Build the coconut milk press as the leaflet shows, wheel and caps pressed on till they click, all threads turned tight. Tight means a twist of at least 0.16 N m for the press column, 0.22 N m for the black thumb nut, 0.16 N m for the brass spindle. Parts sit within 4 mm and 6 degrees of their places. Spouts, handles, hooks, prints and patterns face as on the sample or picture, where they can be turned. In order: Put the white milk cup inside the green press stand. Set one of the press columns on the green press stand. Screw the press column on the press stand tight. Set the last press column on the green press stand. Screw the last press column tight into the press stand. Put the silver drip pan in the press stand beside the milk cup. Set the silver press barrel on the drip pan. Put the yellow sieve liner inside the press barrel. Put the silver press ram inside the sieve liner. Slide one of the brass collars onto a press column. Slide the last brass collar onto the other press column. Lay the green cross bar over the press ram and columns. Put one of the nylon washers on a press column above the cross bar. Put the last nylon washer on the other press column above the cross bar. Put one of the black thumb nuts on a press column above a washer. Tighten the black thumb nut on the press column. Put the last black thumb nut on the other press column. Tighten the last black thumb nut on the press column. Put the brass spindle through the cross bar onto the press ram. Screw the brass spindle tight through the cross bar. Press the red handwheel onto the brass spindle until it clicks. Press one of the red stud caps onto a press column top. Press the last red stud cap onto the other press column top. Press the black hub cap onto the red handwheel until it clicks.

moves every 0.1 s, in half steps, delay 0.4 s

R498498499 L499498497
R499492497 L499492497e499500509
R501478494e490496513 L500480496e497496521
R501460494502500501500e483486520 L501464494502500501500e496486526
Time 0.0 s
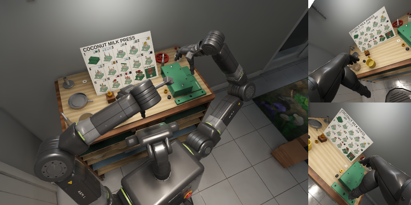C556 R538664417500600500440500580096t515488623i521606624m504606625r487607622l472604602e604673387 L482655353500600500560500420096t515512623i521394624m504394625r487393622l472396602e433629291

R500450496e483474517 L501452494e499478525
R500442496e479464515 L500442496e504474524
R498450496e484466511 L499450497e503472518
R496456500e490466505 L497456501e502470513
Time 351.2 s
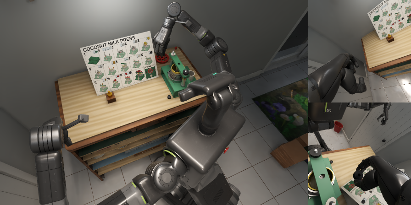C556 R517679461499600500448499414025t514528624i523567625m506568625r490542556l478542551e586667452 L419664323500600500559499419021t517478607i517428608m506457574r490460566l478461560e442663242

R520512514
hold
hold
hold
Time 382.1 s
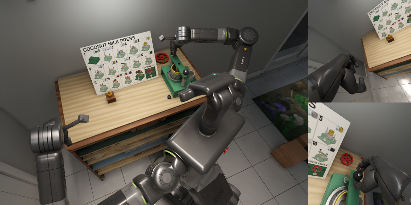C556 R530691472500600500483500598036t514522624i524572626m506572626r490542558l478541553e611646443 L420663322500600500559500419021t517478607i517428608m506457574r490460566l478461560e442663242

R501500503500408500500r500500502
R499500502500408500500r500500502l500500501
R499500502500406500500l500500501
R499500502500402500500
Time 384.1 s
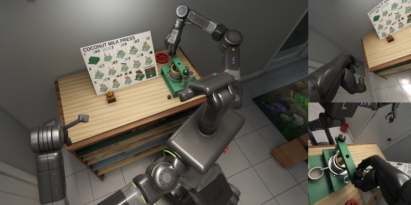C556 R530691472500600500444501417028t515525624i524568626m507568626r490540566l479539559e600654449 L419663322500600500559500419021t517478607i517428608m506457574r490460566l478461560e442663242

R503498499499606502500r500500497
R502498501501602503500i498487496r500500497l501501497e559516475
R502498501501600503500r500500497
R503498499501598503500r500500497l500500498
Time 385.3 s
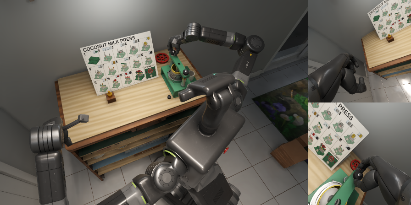C556 R530691472500600500457500590025t516527624i524566626m506567625r490541557l479540552e620653442 L419663323500600500559500419021t517478607i517428608m506457574r490460566l478461560e442663242

R503498499500606500500t500520494r500502499
R502498501500598500500e413474501
R503498499500584500500e430472493
R503498499502560501500
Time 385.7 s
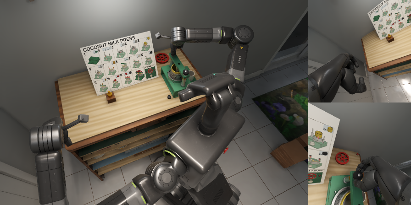C556 R530691472500600500534500594025t516527624i524566625m506567625r490542556l478541551e601642445 L419663323500600500559500419021t517478607i517428608m506457574r490460566l478461560e442663242

R503496499500528500500
R503496499500508500500
hold
hold
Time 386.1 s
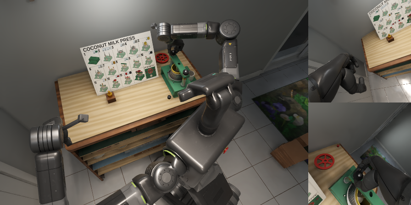C556 R530691472500600500580500560025t514527624i524566625m507567625r490543556l478541551e588637445 L419663323500600500559499419021t517478607i517428608m506457574r490460566l478461560e442663242

R503498499500496500500t501510498i499494499m500495498
R503498499500490500500t500499500i500499500m500499500
R504498498500476500500i500501500m500501500
R503498499500458500500t499499500i500502500m500502500e532496498
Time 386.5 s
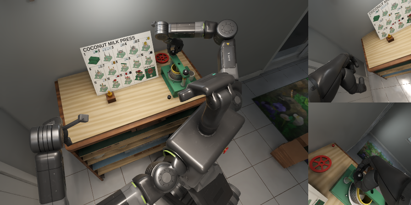C556 R530691472500600501584500554025t514527624i524566625m507567625r490543556l478541551e585637445 L419663323500600500559500419021t517478607i517428608m506457574r490460566l478461560e442663242

R503498499500430500500t499499500i500502500m500503500
R503498499500406500500t499498500i500502500m500503500
R504500498500396500500t499497500i500503500m500503500e595530497
R503498499500394500500t499498500
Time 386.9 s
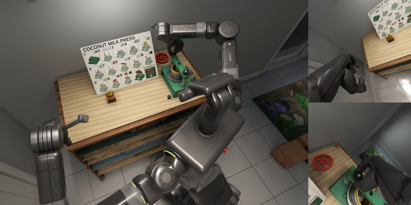C556 R530691472500600500573500568029t515524624i524568626m507568626r490543556l478541551e589637444 L419663323500600500559500419021t517478607i517428608m506457574r490460566l478461560e442663242

R503498499500394500500
R502500501500394500500t500501500i500501500r500499502l500499502e589562488
R502500501500398500500t501500500r500500504l500499504
R502498501500400500500r500499504l500499503
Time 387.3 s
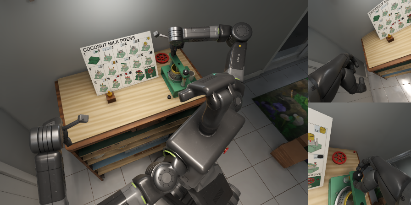C556 R530691472500600500508500600035t514522624i524571626m507572626r490543556l478541551e607643444 L420663322500600500559500419021t517478607i517428608m506457574r490460566l478461560e442663242

R502500501500402500500r500497504l501498503
R501500503500406500500r500497504l501498503e523524493
R501500503500408500500r500499504
R499498502500410500500r500500504
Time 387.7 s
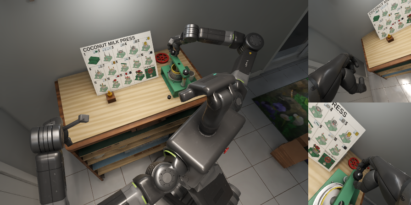C556 R531691472501600501436500577035t515522624i524572626m507572626r490543559l478540554e623655441 L420663322500600500559500419021t517478607i517428608m506457574r490460566l478461560e442663242

R499500502500406500500r500500502l500500502e468506518
R499498502500400500500r500500502
R499500502498394499500
R499498502500394500500l500501501
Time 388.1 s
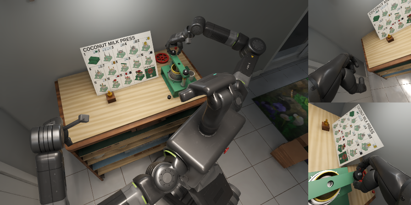C556 R531691472501600501402500519035t515522624i524572626m507572626r490540564l479538557e625658441 L420663323500600500559500419021t517478607i517428608m506457574r490460566l478461560e442663242

R498500499500398500500
R498500499500412500500e416484520
R498498499500432500500
R501498498501464498500
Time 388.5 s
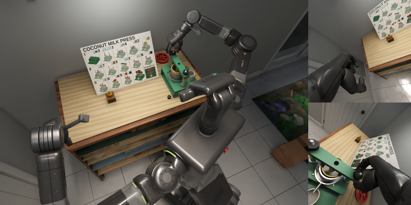C556 R531691473500600500416500445035t515522624i524572626m507572626r490540566l478538559e611657447 L420663323500600500559500419021t517478607i517428608m506457574r490460566l478461560e442663242

R503500499501490498500
hold
hold
R501498498500506500500t500504500i499494500m500495500
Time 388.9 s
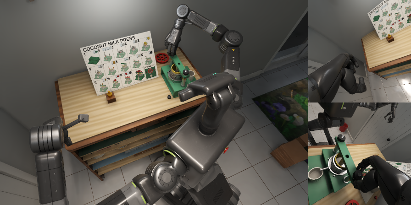C556 R530691472500600500451500413035t515522624i524572626m507572626r490540566l478539559e599655449 L419663323500600500559500419021t517478607i517428608m506457574r490460566l478461560e442663242

R501498498500512500500t500505500i499493500m500494500
R500498500500524500500i500493500m500494500
R502498501500542500500t500501500i500498499m500499499
R502498501502570501500t501510498i499493498m499495498r500500499l501500499
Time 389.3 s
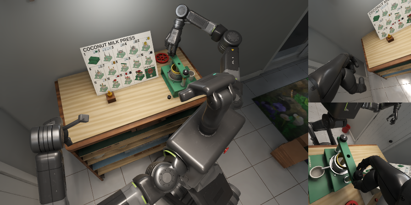C556 R530691472500600500451500413034t515522624i524571626m507571626r490540566l478539559e598655450 L420663323500600500559500419021t517478607i517428608m506457574r490460566l478461560e442663242

R503498499502594501500t503521494i498488496m499490496r500500497l501500497e590508475
R503498499501604503500t504528490i497484495m499486494
R503498499499604502500r500500497
R503498499499602502500i497483495m500486495r500500497l501500498
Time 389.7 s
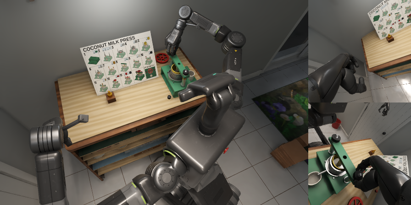C556 R530691472501600501426501433028t514525624i524567626m506568625r490540566l479539559e607657448 L419663323500600500559500419021t517478607i517428608m506457574r490460566l478461560e442663242

R501498498501600503500i498482495l501501498
R501496498502598501500r500500497l500501498
R500496500500596500500r500500497l500500498e505490496
R500498500500598500500
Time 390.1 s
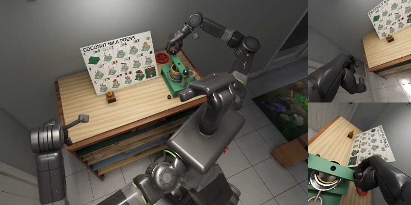C556 R531691472501600500400501503024t514528624i524567626m506567625r490540562l479539556e622660442 L420663323500600500559500419021t517478607i517428608m506457574r490460566l478461560e442663242

R501498498500600500500t504526491r500501497l500501498
R500498500500602500500e451458515
R500498500500604500500
R500498500500606500500r499501499l500501499e415444517
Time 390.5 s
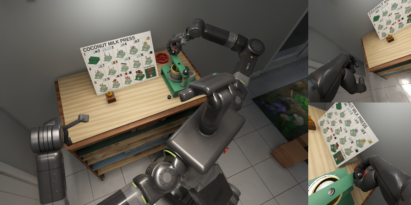C556 R530691472500600500427500568024t515527624i525567626m506567625r490540559l479540554e624659441 L420663323500600500559500419021t517478607i517428608m506457574r490460566l478461560e442663242

R500498500500608500500
R500496500500608500500e401454510
R500498500498604499500t504527490r500501499l500500499e406454502
R502498501500598500500e413456494
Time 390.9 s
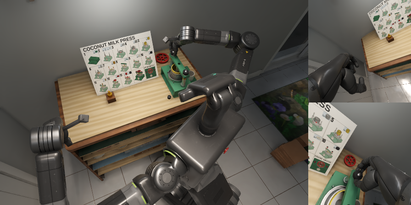C556 R530691472499600500495500600024t515527624i525566626m506566625r490541557l479541552e611649445 L419663322500600500559500419021t517478607i517428608m506457574r490460566l478461560e442663242

R502496501500586500500e429464490
R502496501500560500500e451472489
R502496501500528500500
hold
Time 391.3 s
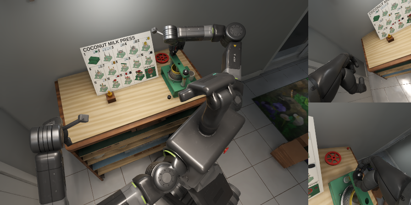C556 R530691472500600500560500580024t515527624i525566626m506566625r490542556l478542551e596642446 L419663323500600500559500419021t517478607i517428608m506457574r490460566l478461560e442663242

hold
hold
hold
hold
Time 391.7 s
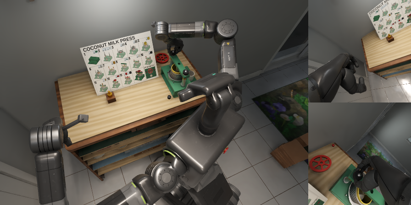C556 R530691472500600500584500554024t514527624i525566626m506566625r490542556l478542551e585636444 L419663323500600500559500419021t517478607i517428608m506457574r490460566l478461560e442663242

R502494501
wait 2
R502494501502496501500t503515497i498491498m500494498
R502494501500490500500t501500500i500499500m500499500
R502494501500476500500t500499500i500501500m500501500
R502496501500458500500t499499500i500502500m500502500
R502498501500430500500t499499499i500502499m500502499e555504498
R503500499500408500500t499498499i500503499m500503499
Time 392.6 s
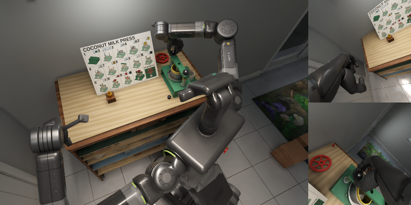C556 R530691472500600501583500556025t515526624i524566626m506566626r490542556l478542551e586636444 L419663323500600500559500419021t517478607i517428608m506457574r490460566l478461560e442663242

R503500499500396500500t500496500i500505500m500505500r500500503l500499503
R503500499500396500500t500497500i499504500m500504500r500499504e596544495
R503500499500394500500t501499500i499502500m500502500r500498507l501498506
R503500499500394500500t501501500
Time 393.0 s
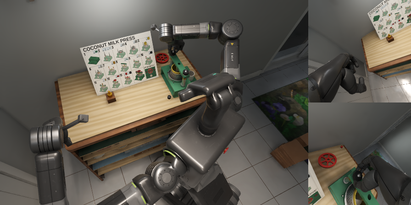C556 R530691472500600500554500584030t514523624i525568626m506569625r490542556l478542551e597638444 L419663323500600500559500419021t517478607i517428608m506457574r490460566l478461560e442663242

R502498501500396500500i500499500m500499500r500500504l500500503e574558486
R502500501500400500500r500500502l500500502
R500500500499404502500r500500502l500500502
R500500500498406499500r500500502l501499502
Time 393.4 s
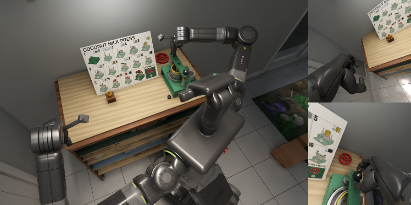C556 R530691472500600500479500598037t515521624i524572626m506573625r490541561l478540555e617649442 L420663322500600500559500419021t517478607i517428608m506457574r490460566l478461560e442663242

R501498503500408500500r500500502
R501498503500408500500
R499500502500406500500
R499500502500400500500
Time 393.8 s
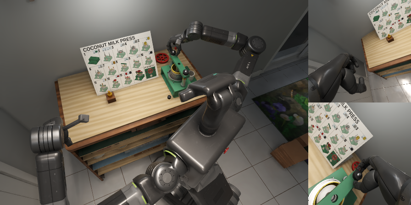C556 R531691472500600500418500558035t515522624i524572626m506572625r490541565l478539558e625658440 L420663322500600500559500419021t517478607i517428608m506457574r490460566l478461560e442663242

R499500502500396500500
R498498499500394500500
R498498499500398500500
R498500499500410500500
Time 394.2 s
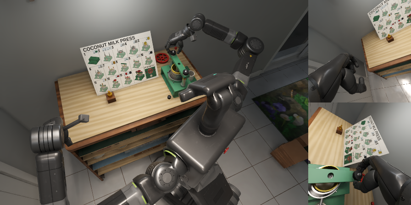C556 R531691472500600500400500492035t515522624i524572626m506572625r490541566l479539559e620657443 L420663323500600500559500419021t517478607i517428608m506457574r490460566l478461560e442663242

R498500499500434500500
R500498500500466500500
hold
hold
